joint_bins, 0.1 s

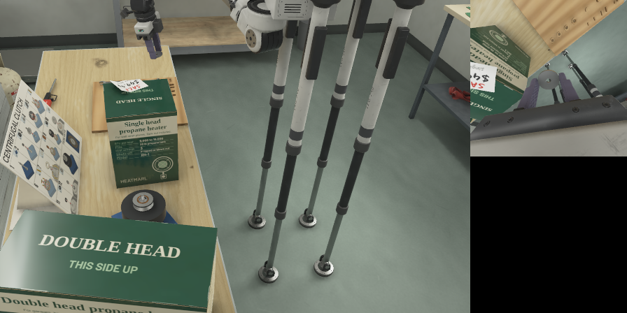R joints 65 107 -77 117 -60 100 76, 608 -23 335, -19 -1 -98, -34 -94 8, 41. Torso joints 676. Base. Camera 556 1378 1035, -14 -76 -64, -99 13 6

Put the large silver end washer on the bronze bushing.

116 130 128 127 129 125 134 69 129 128 128 128
